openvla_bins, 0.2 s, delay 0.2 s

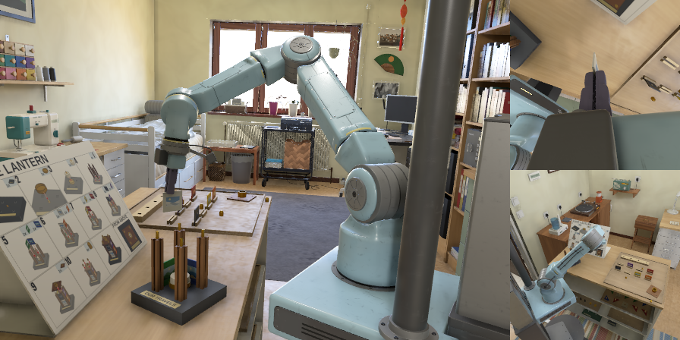R -207 45 1008, -16 98 12, -55 -19 81, 2. Base. Camera 413, 4 -98 -19

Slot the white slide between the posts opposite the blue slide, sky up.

133 126 100 127 157 134 0 128 128 128
